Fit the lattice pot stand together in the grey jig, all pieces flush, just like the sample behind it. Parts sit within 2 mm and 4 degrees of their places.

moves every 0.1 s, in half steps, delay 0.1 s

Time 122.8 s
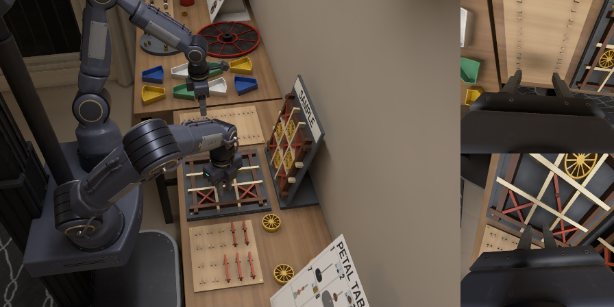C546 R488754456500600500577500564022e456650403 L469742543500600500517500402064e406636546

R501502394500532500500
R501500394500532500500
R501500394500530500500
R501502396500530500500
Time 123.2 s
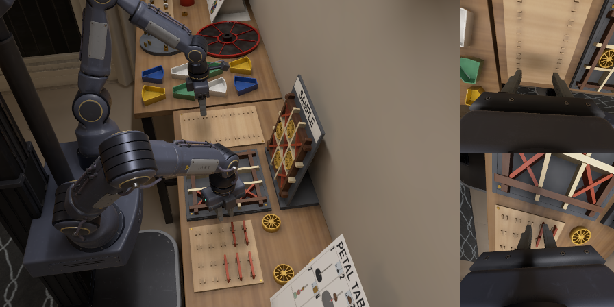C546 R489754430500600501591500542022e445645389 L469742543500600500517500402064e406636546

R501502394498532500500
R499502398498530500500
R500500404500528500500
R501500418500522500500
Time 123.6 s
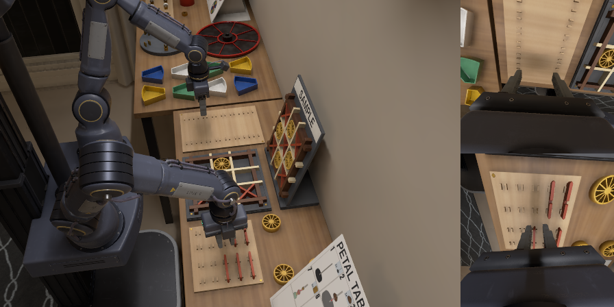C546 R490755411500600500597500523022e440644383 L469742543500600500517500402064e406636546

R501500444500516500500
R499500468498510500500
R499498488
hold
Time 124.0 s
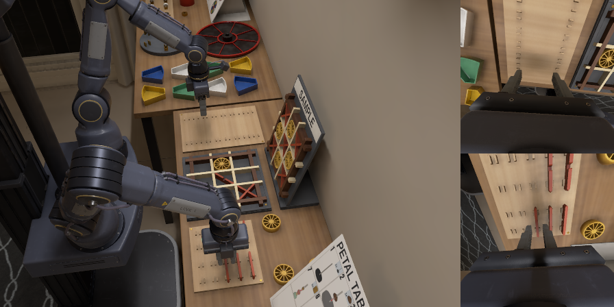C546 R490755400500600500599500513022e436644380 L469742543500600500517500402064e406636546

R498498500500500500500
hold
R498506500
R498518500
R498526500
R496528500
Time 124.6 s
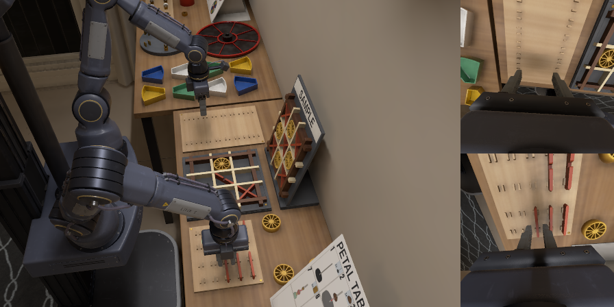C546 R490757400500600500599500513022e437644380 L469742543500600500517500402064e406636546

R496522502
R498514502
R498506500
hold
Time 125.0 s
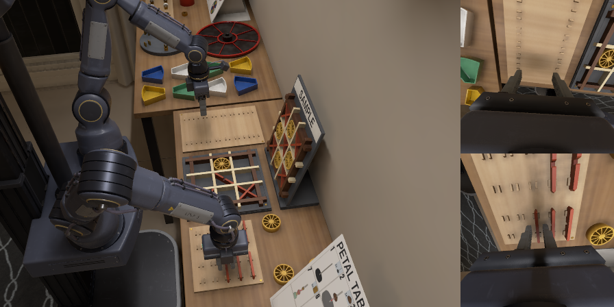C546 R490762400500600500599500513022e440646379 L469742543500600500517500402064e406636546

hold
R498498500500500500478
hold
hold
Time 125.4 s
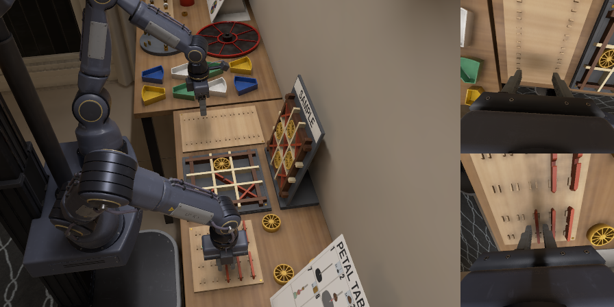C546 R490762400500600500599500513022e440646379 L469742543500600500517500402064e406636546

hold
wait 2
R500496500
R500476500
R499456506
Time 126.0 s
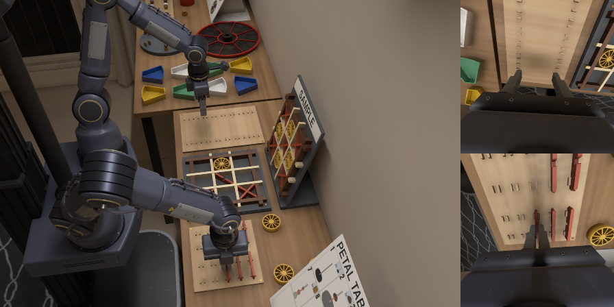C546 R490762400500600500599500513005e440646379 L469742543500600500517500402064e406636546

R497450534500510500500
R498458566500520500500
R498476591500526500500
R497490603500528500500
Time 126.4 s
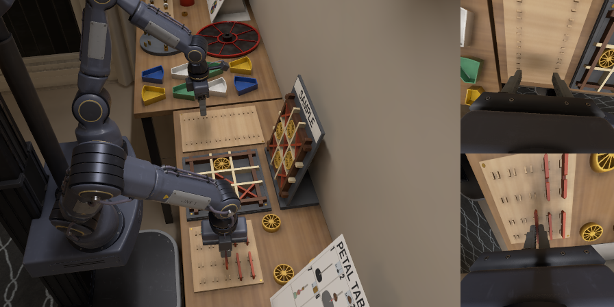C546 R490753407500600500600500505005e436643382 L469742543500600500517500402064e406636546

R495496607502530500500
R495496607502532500500
R495496609502532500500
R497496607500530500500
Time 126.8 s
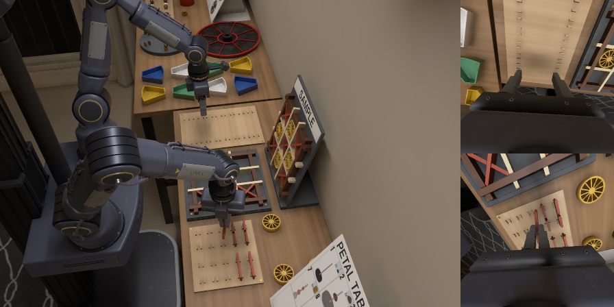C546 R489752430500600500599500483005e443642392 L469742543500600500517500402064e406636546

R497496605500530500500
R497496609500532500500
R497496607502532500500
R497498605502532500500
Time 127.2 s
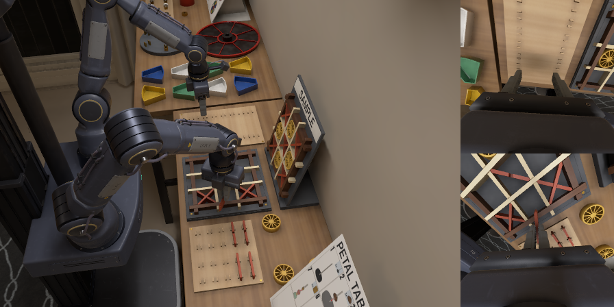C546 R488751453500600499592500461005e449644406 L469742543500600500517500402064e406636546

R496502599502528498500
R497508587500524498500
R497520554500516500500
R498530524502508500500
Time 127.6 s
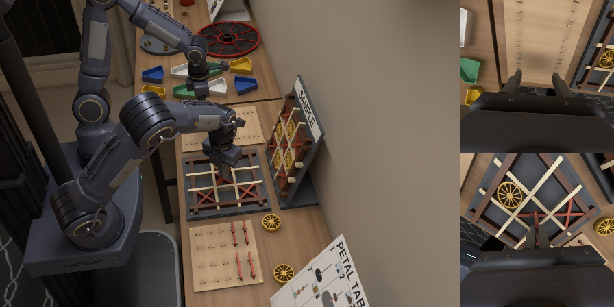C546 R488752475500600500582500442005e453647421 L469742543500600500517500402064e406636546

R500520504
hold
R498498496500500500500
hold
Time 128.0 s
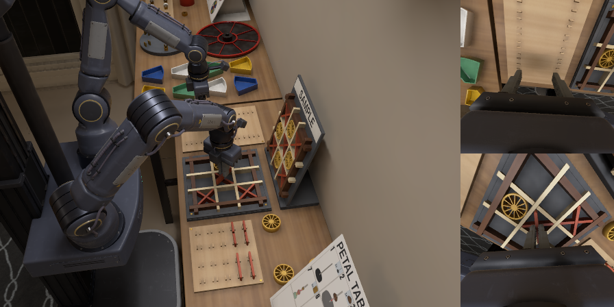C546 R488756478500600500579500439005e455649425 L469742543500600500517500402064e406636546

hold
hold
R500502500
R500504500
R500506498e508508499
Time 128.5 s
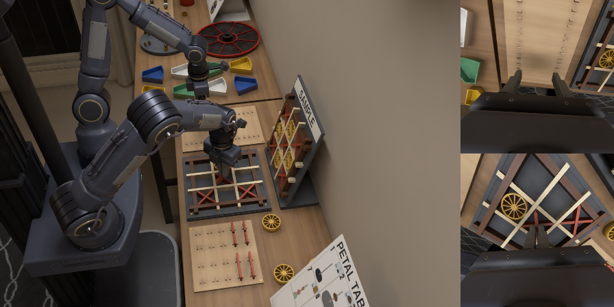C546 R488756478500600500579500439005e455649425 L469742543500600500517500402064e406636546

R498508498e508508499
R498512498e508508503
R498512498e506508505
R498512498e506508505
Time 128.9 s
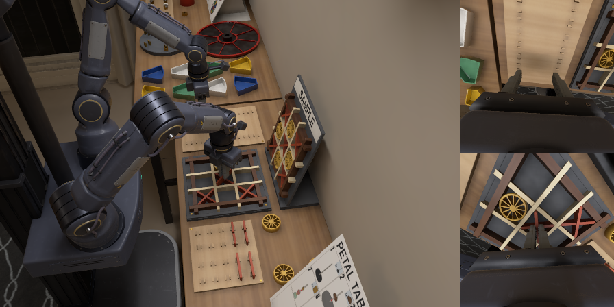C546 R488759478500600500579500439005e457650425 L469742543500600500517500402064e406636546

R498512500
hold
hold
hold
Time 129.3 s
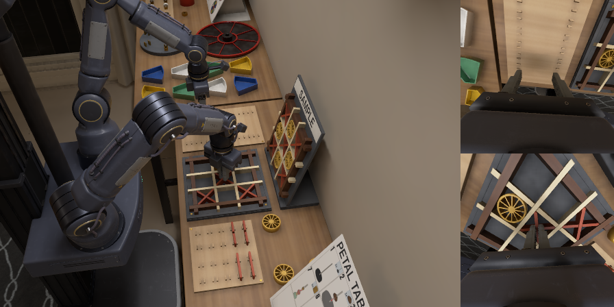C546 R488761478500600500579500439005e458651426 L469742543500600500517500402064e406636546

R498498498500500500517
hold
hold
R500500498
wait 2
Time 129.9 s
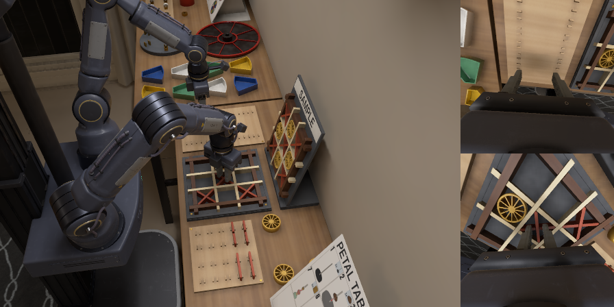C546 R488761478500600500579500439022e458651426 L469742543500600500517500402064e406636546

R499486494500498500500
R501464486500494500500
R501458468500486500500
R505476439500474500500
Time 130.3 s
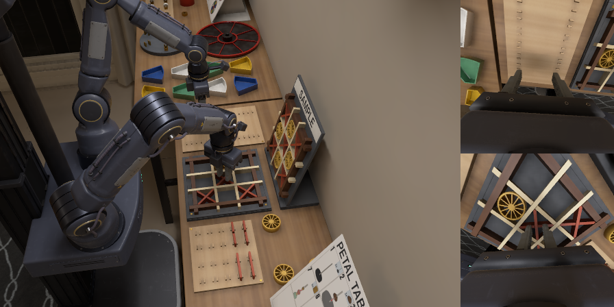C546 R488757477500600500581500441022e456650424 L469742543500600500517500402064e406636546

R509494421500466500500
R511502417500464500500
R509504417500462500500
R509504417500462500500
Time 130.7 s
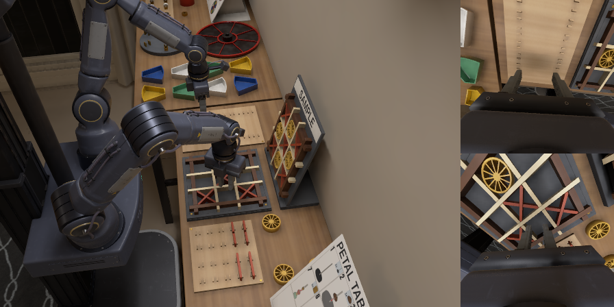C546 R490755462500600500592500461022e454647412 L469742543500600500517500402064e406636546

R509506417500464500500
R509506419500464500500
R509504419500464500500
R509504419500464500500
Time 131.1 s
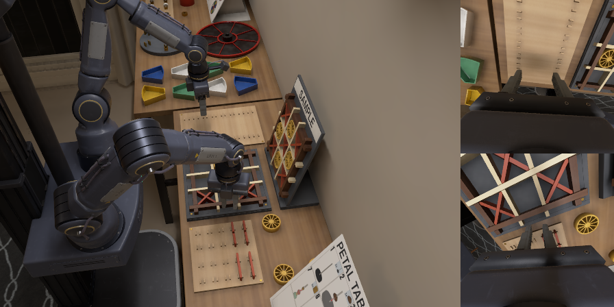C546 R493756444500600500599500488022e452647399 L469742543500600500517500402064e406636546

R508504427500468500500
R505502445500476498500
R503500468498486498500
R501500486498494500500
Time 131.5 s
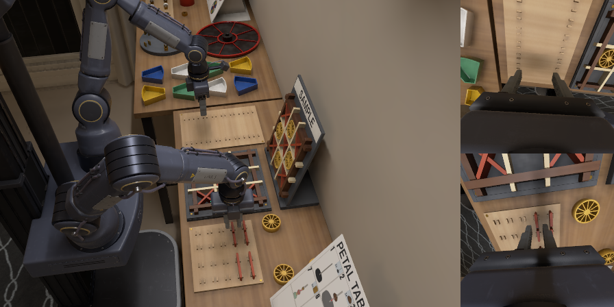C546 R495757429500600501599500511022e449648390 L469742543500600500517500402064e406636546

hold
hold
hold
R498512500
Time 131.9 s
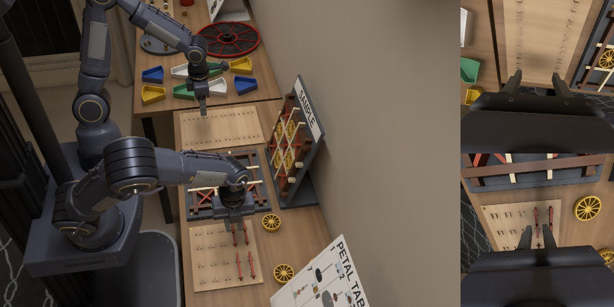C546 R495757427500600500599500514022e449648389 L469742543500600500517500402064e406636546

R498524500
R498528500502502500500
R496524500
R496518500
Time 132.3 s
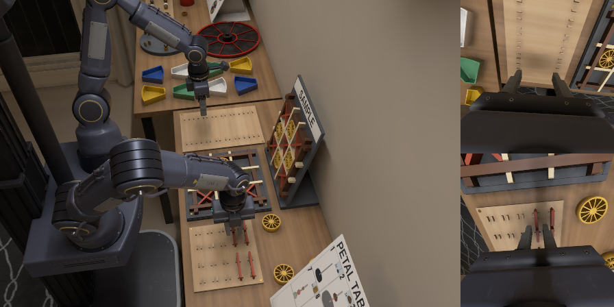C546 R495762427500600501599500513022e451649390 L469742543500600500517500402064e406636546

R498510500
R500504500
hold
hold
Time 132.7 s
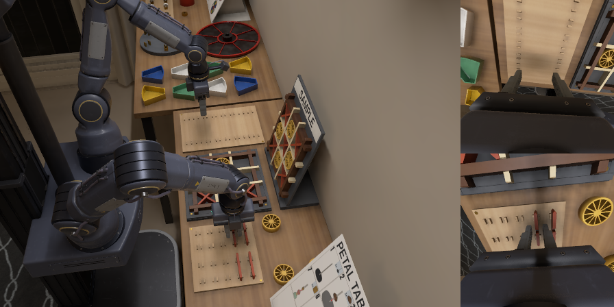C546 R495764427500600501599500513022e453651390 L469742543500600500517500402064e406636546

R498498500500500500478
hold
hold
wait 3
R498496498
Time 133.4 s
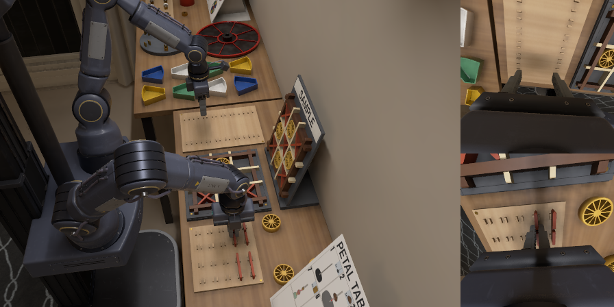C546 R495764427500600501599500513005e453651390 L469742543500600500517500402064e406636546

R498476500
R495454508500498498500
R485450535500488498500
R474460566500476500500
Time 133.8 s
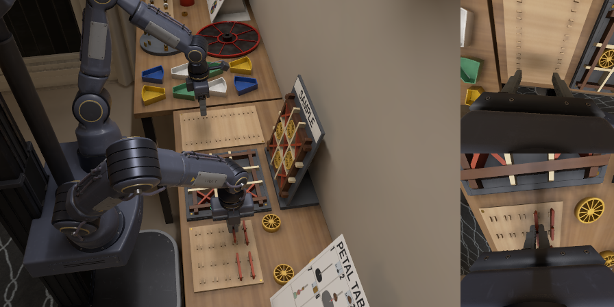C546 R494758429501600501599499514005e450648390 L469742543500600500517500402064e406636546

R465478587498468502500
R460490598500466500500
R459496602500464500500
R459496604500464500500
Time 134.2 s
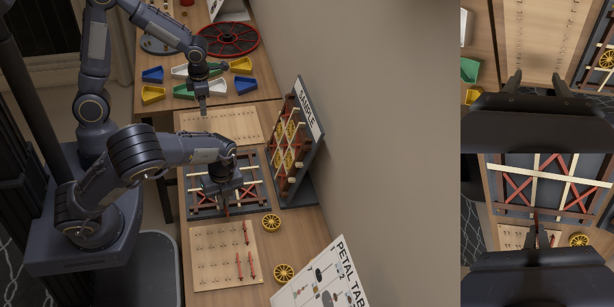C546 R486754451500600500591500541005e452647399 L469742543500600500517500402064e406636546

R461496604500464500500
R461496604502464500500e529518554
R459496602502464500500
R459496602502464500500
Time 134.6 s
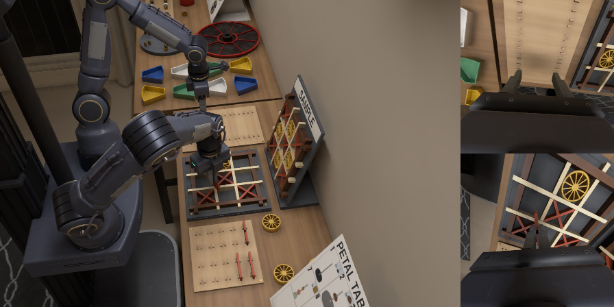C546 R478753471500600500579500561005e456649408 L469742543500600500517500402064e406636546

R462498596500466500500
R467506583500470500500
R477520556500480500500
R490530523502492500500
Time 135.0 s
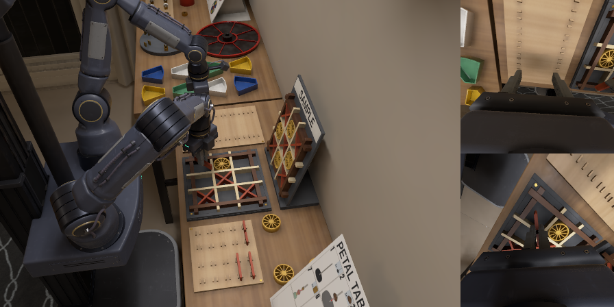C546 R470754490500600499562500578005e460653423 L469742543500600500517500402064e406637546

R496522504
hold
hold
hold
hold
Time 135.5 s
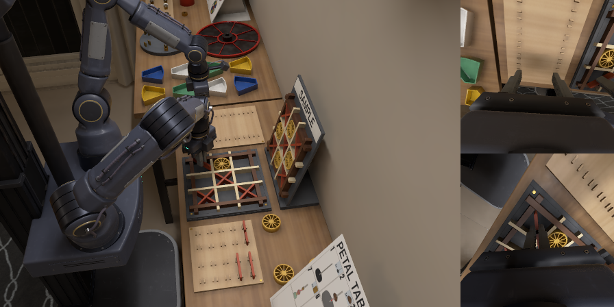C546 R470758492500600500561500579005e461656427 L469742543500600500517500402064e406637546

R498502498
R498504498
R498506500
R500508500
R500514498
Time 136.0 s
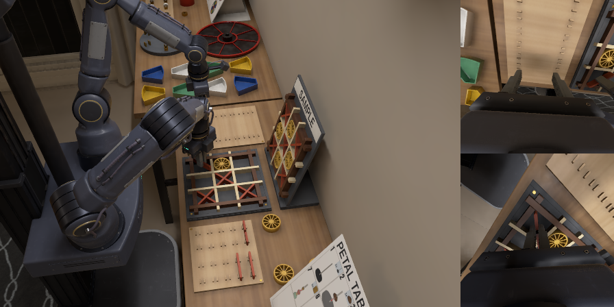C546 R470759492500600500561500579005e462656427 L469742543500600500517500402064e406637546

R498518498
R498520498
R498518498500500500500
R498510498
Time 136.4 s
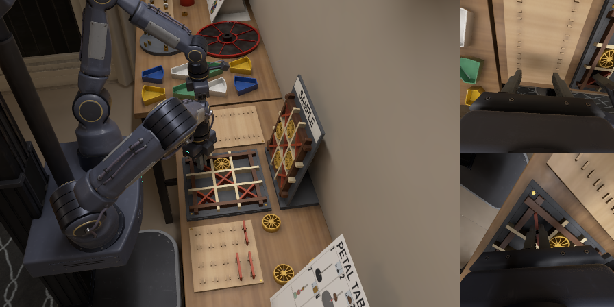C546 R470763492500600500561500579005e463658429 L469742543500600500517500402064e406637546

hold
hold
R498502498500500500517
hold
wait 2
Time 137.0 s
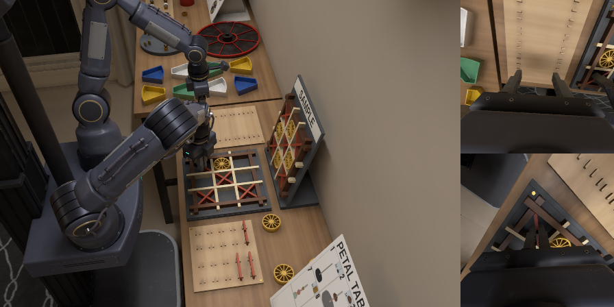C546 R470764492500600500561500579006e463658429 L469742543500600500517500402064e406637546

hold
hold
R500488500
R500468498
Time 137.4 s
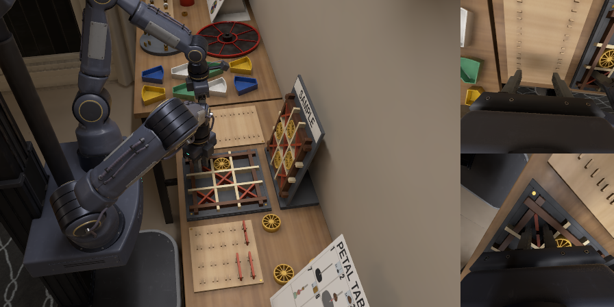C546 R469764492500600500561500579022e463659429 L469742543500600500517500402064e406637546

R503454486500504500500
R509450465500508500500
R517462440500514500500 L498498498
R523480420500520500500
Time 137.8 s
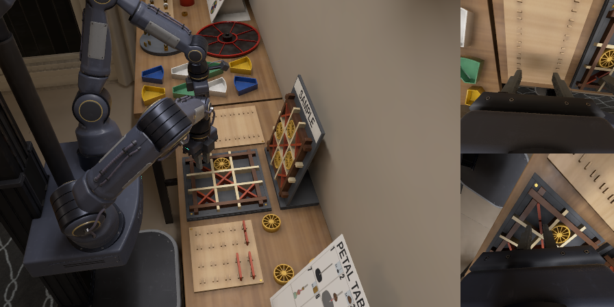C546 R471755487500600500564500577022e460654424 L469742543500600500517500402064e406637546

R526496407500522500500
R528502401500524500500
R528502403500524500500
R528500403500524500500
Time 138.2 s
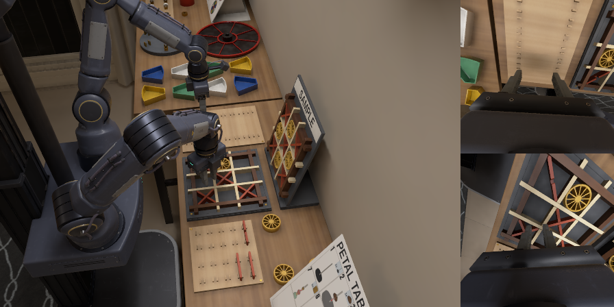C546 R478754467500600500576500565022e456649409 L469742543500600500517500402064e406637546

R528500401498524500500
R528502403498524500500
R528502405500524500500
R528500403500524500500
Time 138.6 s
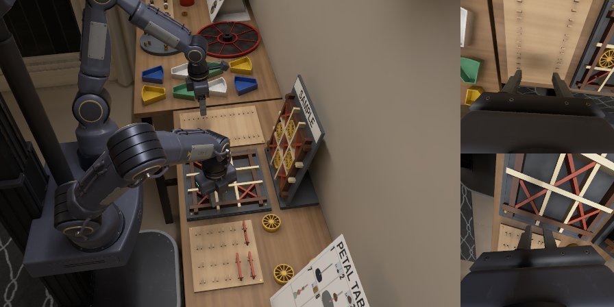C546 R484754446500600500587500550022e451647397 L469742543500600500517500402064e406637546

R528500401500524500500
R528500403500524500500
R528502405500524500500
R530502403498524498500
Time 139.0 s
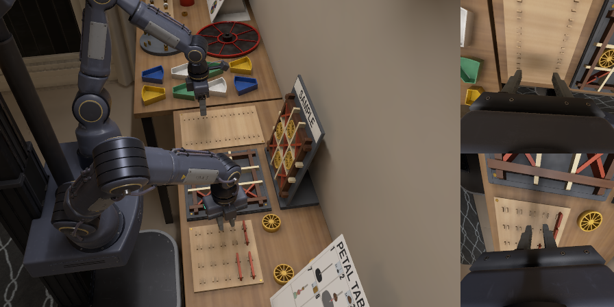C546 R492755423500600501595500531022e444646386 L469742543500600500517500402064e406637546

R528500405498522500500
R525498414500522500500
R520500430500518500500
R514500451500512498500
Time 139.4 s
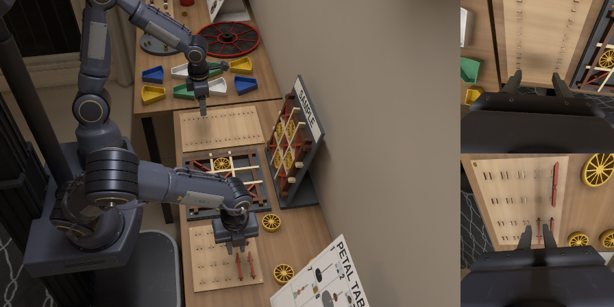C546 R497755406500600501599500517022e442647381 L469742543500600500517500402064e406637546

R508500471498506498500
hold
hold
R498498500500500500500
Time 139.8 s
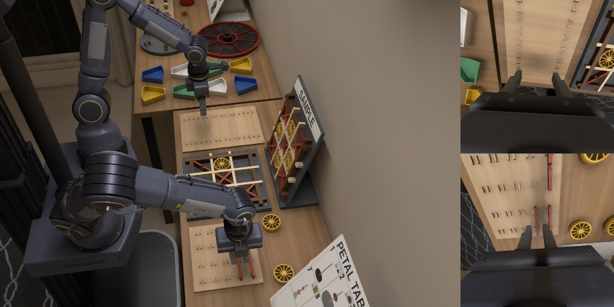C546 R499755401500600500599500513022e441647379 L469742543500600500517500402064e406637546

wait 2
R498512502
R496524502e515514491
R496528500e517514490
R496524500
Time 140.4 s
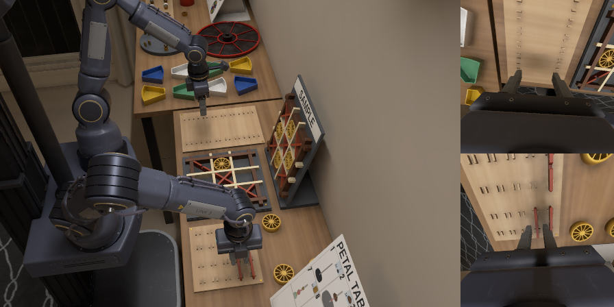C546 R499758401500600500599500513022e443648379 L469742543500600500517500402064e406636546

R496518502
R498510500
R500504500
hold
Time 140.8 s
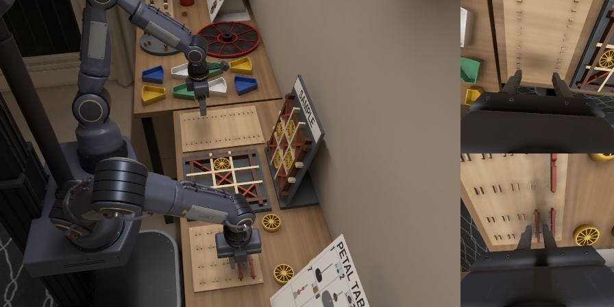C546 R498762401500600500599500513022e445650378 L469742543500600500517500402064e406636546

hold
R498498500500500500478
hold
hold
R498498500
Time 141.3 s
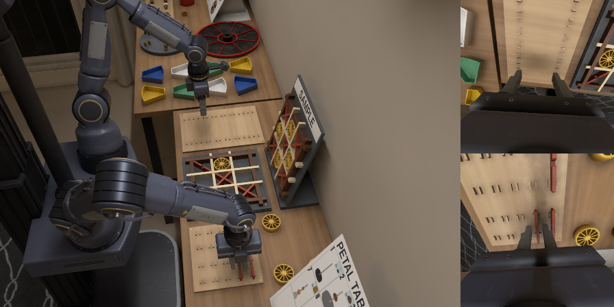C546 R498762401500600500599500513020e446650378 L469742543500600500517500402064e406636546

hold
hold
R498496500
R498478500
R497458506
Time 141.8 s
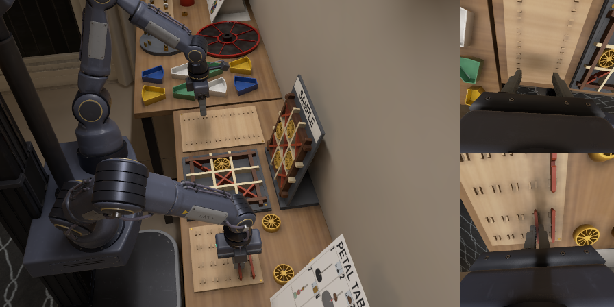C546 R498762401500600500599500513005e445650378 L469742543500600500517500402064e406636546

R488452529500508500500
R481458556500514500500
R475474578500520500500
R472490593500522500500
